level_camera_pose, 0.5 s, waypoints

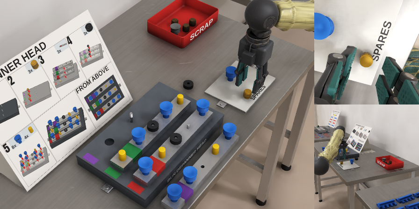R 271 949 1064, 0 100 0, 80 0 -60, 42. Base. Camera 1871, 0 70 71, 100 0 0
R568737516500600500580500440042 B500500500

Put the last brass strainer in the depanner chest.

R567746516500600500580500440042
